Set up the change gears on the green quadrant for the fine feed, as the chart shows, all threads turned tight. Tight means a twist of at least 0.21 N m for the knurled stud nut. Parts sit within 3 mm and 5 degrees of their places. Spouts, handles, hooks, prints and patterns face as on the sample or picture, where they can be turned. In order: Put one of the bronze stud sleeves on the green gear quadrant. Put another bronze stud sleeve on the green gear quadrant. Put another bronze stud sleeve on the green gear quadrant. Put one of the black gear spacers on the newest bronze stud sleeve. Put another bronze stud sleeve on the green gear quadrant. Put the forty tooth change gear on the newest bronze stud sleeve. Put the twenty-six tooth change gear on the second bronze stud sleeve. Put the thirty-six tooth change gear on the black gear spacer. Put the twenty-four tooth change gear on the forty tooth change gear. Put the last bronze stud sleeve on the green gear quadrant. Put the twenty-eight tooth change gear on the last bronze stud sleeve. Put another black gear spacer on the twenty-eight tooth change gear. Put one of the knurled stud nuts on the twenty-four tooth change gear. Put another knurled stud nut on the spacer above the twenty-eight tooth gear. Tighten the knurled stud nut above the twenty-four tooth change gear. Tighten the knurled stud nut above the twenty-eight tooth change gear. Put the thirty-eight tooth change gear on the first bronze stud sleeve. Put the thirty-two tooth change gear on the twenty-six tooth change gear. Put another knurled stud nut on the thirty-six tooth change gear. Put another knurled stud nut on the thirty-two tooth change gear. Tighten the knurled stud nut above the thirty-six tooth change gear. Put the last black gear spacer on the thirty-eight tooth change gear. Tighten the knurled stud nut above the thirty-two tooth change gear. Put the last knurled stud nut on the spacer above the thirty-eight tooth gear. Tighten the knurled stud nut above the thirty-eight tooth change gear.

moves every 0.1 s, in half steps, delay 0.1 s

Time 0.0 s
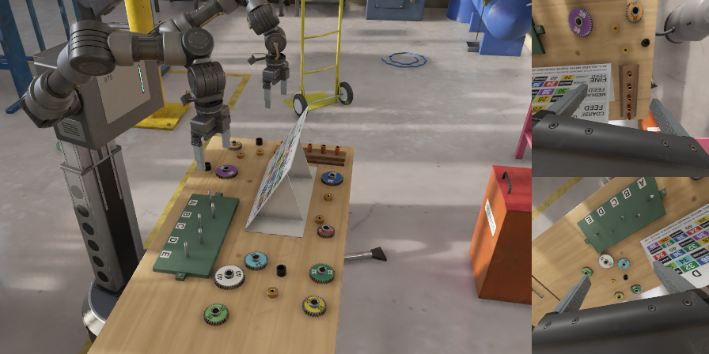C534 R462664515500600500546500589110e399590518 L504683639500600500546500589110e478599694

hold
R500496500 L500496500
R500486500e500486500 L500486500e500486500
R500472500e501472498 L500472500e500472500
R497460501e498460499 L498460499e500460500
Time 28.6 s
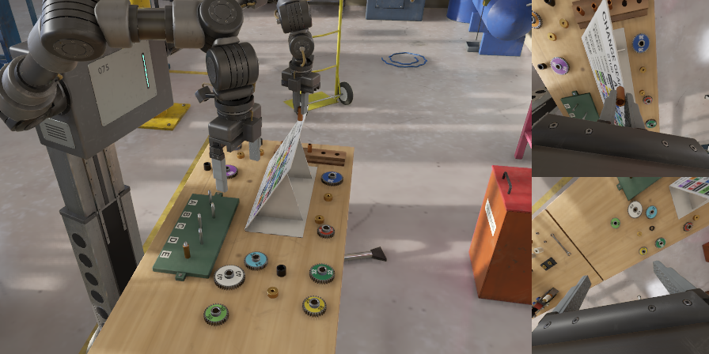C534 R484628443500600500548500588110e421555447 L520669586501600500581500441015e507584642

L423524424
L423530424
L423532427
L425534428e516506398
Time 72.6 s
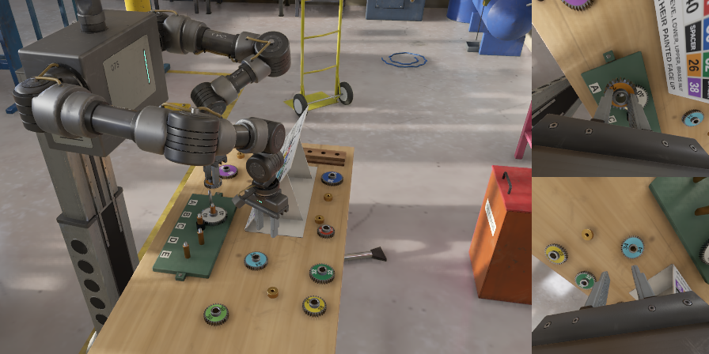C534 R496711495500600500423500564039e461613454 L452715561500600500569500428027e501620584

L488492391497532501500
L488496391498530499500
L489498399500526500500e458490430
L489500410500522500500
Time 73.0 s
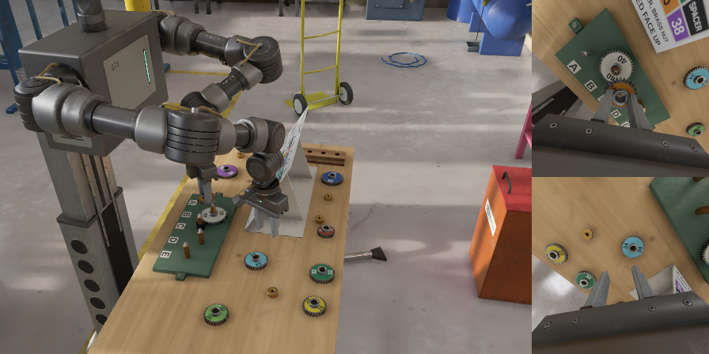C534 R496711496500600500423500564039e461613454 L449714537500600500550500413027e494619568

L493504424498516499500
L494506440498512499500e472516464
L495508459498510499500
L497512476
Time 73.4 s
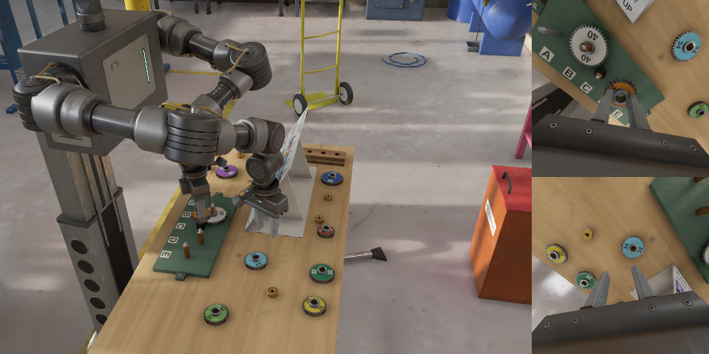C534 R496711495500600500423500564039e461613454 L447715520500600500538500407027e487619557

L499512488
L499508497
L500504500500502500500
hold
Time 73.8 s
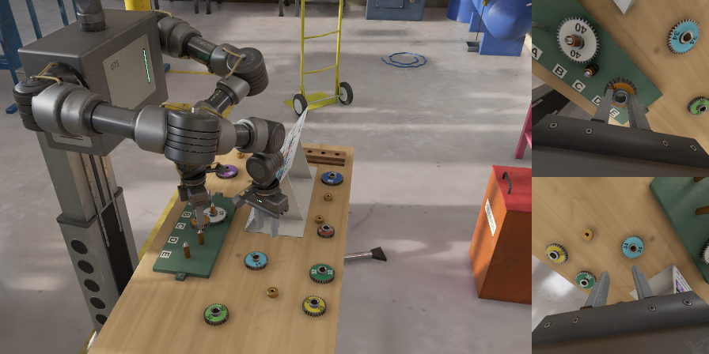C534 R496711496500600500423500564039e461613454 L447717516500600500536500407027e485621555

hold
L499498502
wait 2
L497518501
L495538502
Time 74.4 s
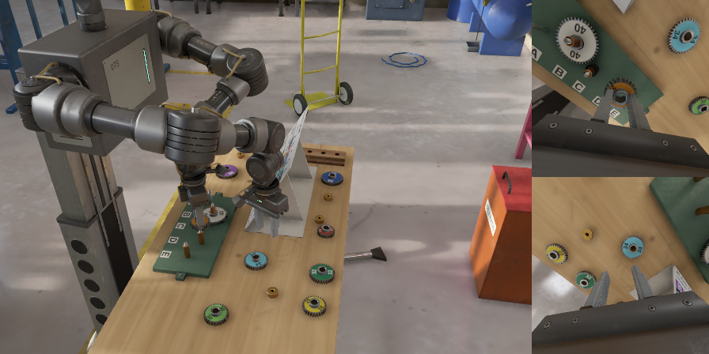C534 R496711496500600500423500564039e461613454 L447718516500600500535500406027e485622555

L496538500
L500526500
L500518500
L499514502
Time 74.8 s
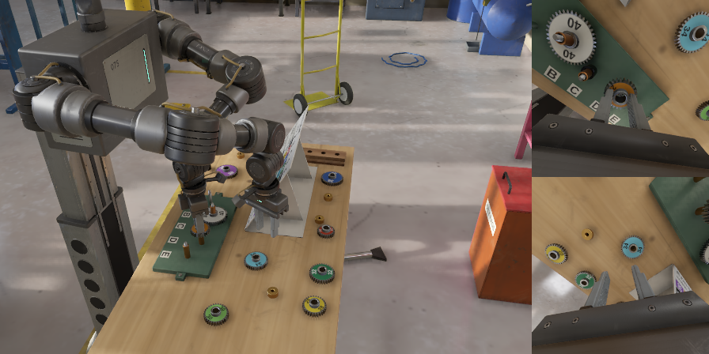C534 R496711495500600500423500564039e461613454 L446725516500600500535500406027e483627555

L499508502
hold
hold
hold
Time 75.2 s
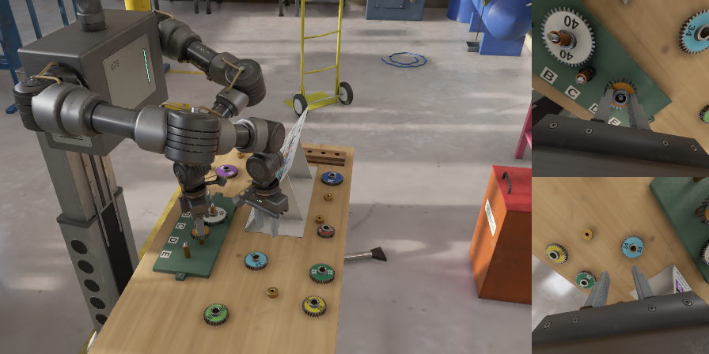C534 R496711496500600500423500564039e461613454 L446727517500600500535500406027e483629555

L500526500e494538506
L500552500e492560511
L499546502e491548509
L500524500e495520502
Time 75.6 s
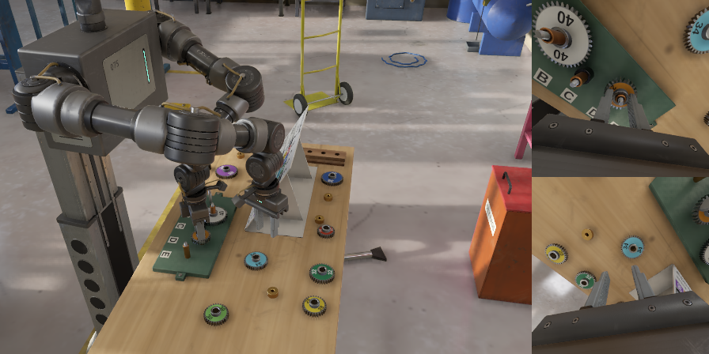C534 R496711496500600500423500564039e461613454 L446733516500600500535500406027e482636556

hold
hold
hold
hold
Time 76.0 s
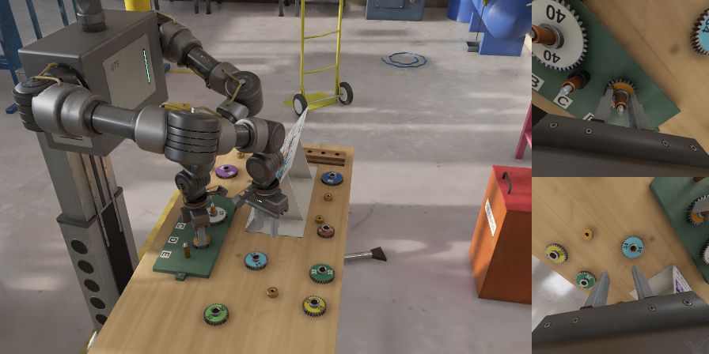C534 R496711496500600500423500564039e461613454 L446736516500600500535500406027e482639557

L500500500500500500512
hold
hold
hold
hold
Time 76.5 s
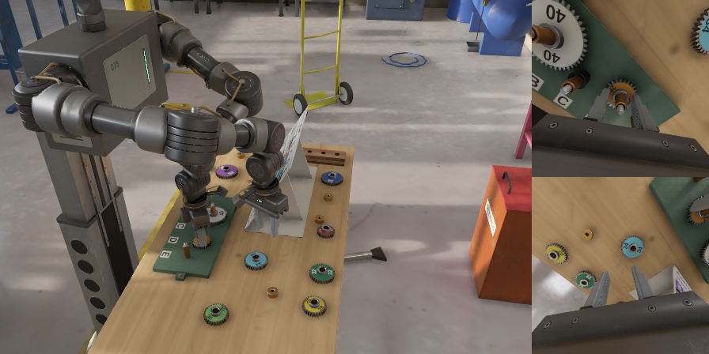C534 R496711496500600500423500564039e461613454 L446736516500600500535500406039e481639557

hold
L499470502500500500504
L501438503
L506426506
L514428512
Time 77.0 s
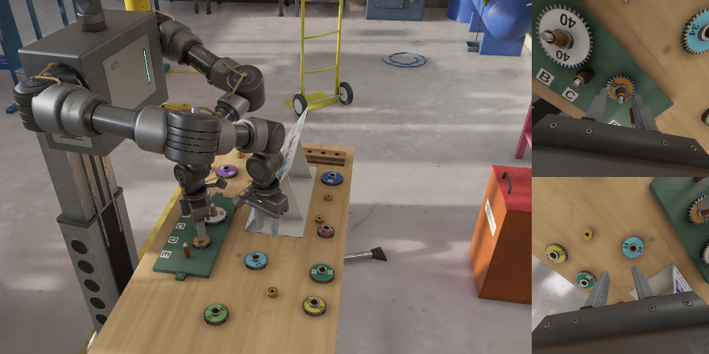C534 R496711496500600500423500564039e461613454 L446728517500600500535500406043e483634557

L532426524e535436528
L550426538e541414538
L560428548500502500500e543410550
L565430553
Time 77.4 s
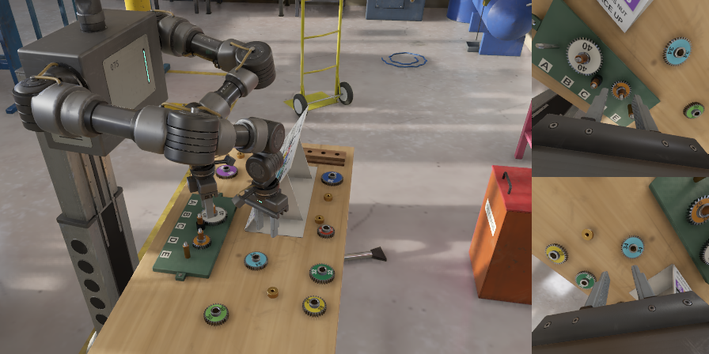C534 R496711495500600500423500564039e461613454 L454712523500600500535499406043e490620562

L567430552502502501500
L570432551502502501500
L573434550500504500500e525424577
L573436550500504500500e517416577
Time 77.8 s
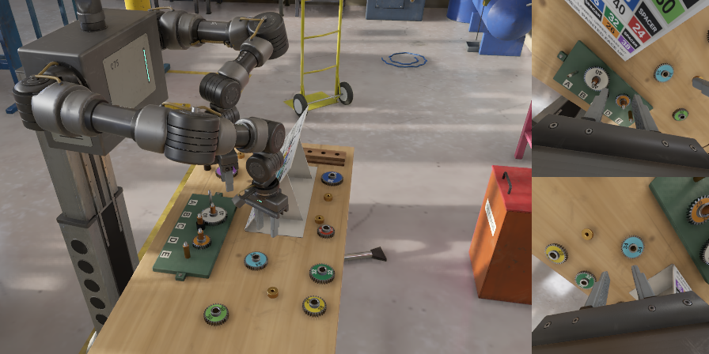C534 R496711496500600500423500564039e461613454 L469697534500600500533500406043e499605578

L574438549e514430580
L577440551502502501500e512446584
R500500500 L580446550502504501500e508458579
L583448549e502460576
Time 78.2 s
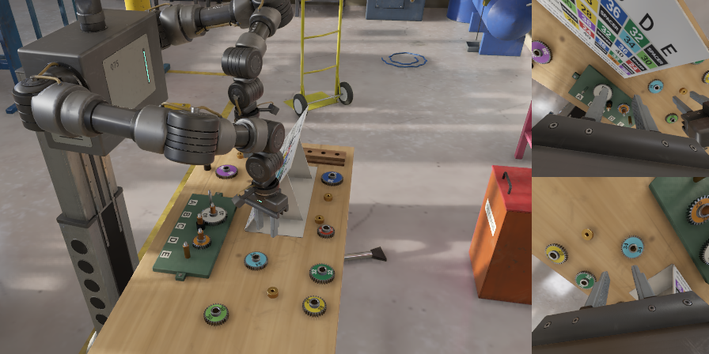C534 R496711496500600500423500564039e461613454 L488682546500600500530500405043e503587600

L585452548500502500500e499464570
L586458546
L591466547501502498500
L594474548
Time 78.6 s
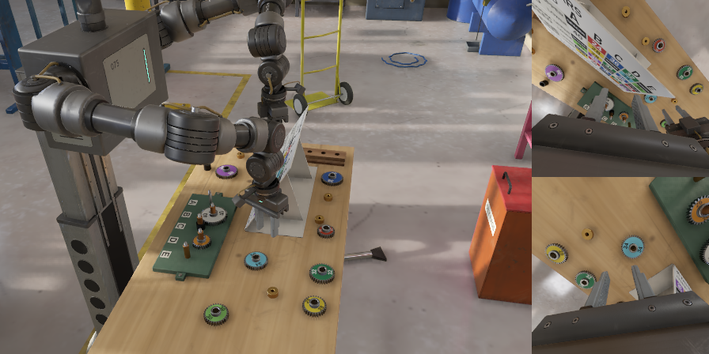C534 R496711496500600500423500564039e461613454 L505674555500600500529500404043e502582611

L593484550500502500500
L592498552
L591516555
L585532557501502498500
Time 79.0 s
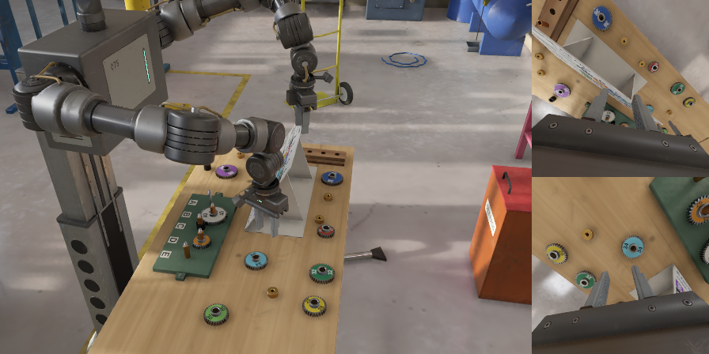C534 R496711496500600500423500564039e461613454 L525671567499600500528500404043e502581619

L574550556
L565566557
L554578556
L544582553
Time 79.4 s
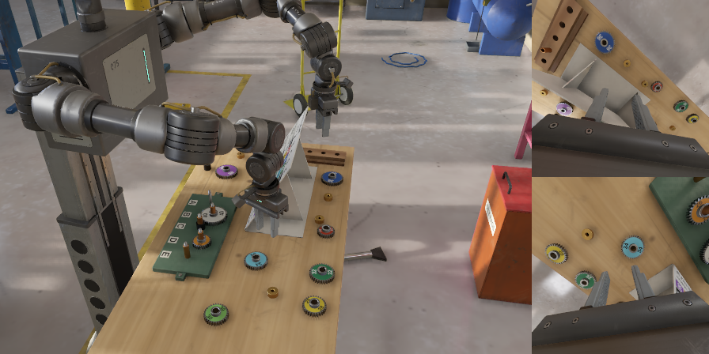C534 R496711495500600500423500564039e461613454 L540683579499600500527500404043e504589623

L535590553
L530592550
L525594547e506574514
L522594548e501578512
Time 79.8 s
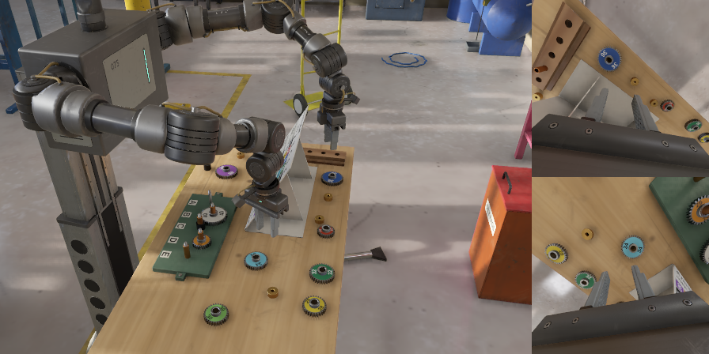C534 R496711496500600500423500564039e461613454 L548702590500600500527500404043e506602625

L518594543e501570503
L514590537e496568498
L509578530
L506564523
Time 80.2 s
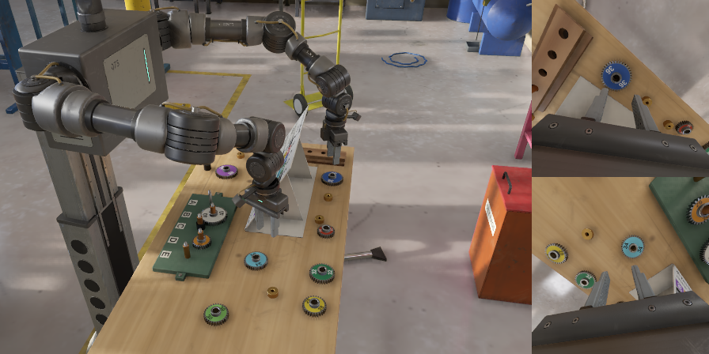C534 R496711496500600500423500564039e461613454 L552722600500600500527500404043e506618626

L504546514
L501534507
L501522503
L500512500
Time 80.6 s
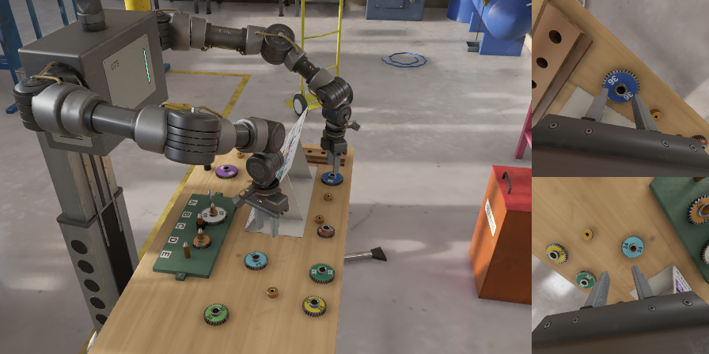C534 R496711496500600500423500564039e461613454 L552732602500600500527500404043e505627624

L501504498
hold
L498500499
hold
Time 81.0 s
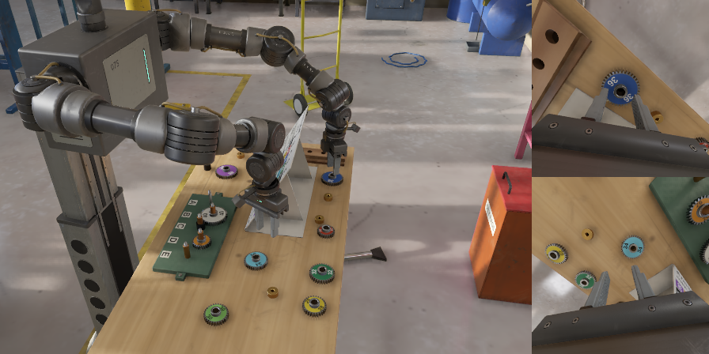C534 R496711496500600500423500564039e461613454 L553733602500600500527500404043e505628623

L500502500
L499516497
L496530495
L497534496
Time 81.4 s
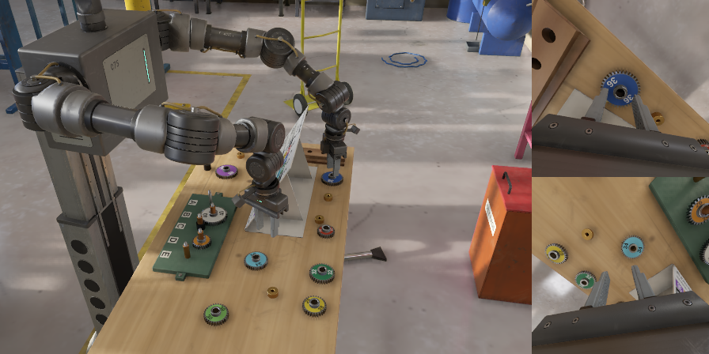C534 R496711496500600500423500564039e461613454 L552736602500600500527500404043e505630623

L500526500e493530492
L498514499
hold
hold
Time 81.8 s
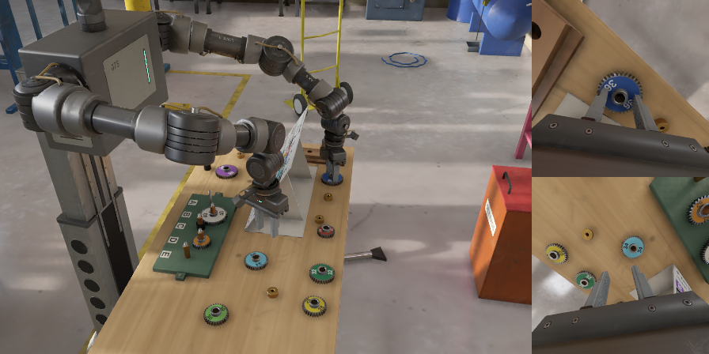C534 R496711496500600500423500564039e461613454 L552740601500600500527500404043e504635621

hold
L500500500500500500460
L500500500500500500460
L499500502500500500460
L499498502500500500471
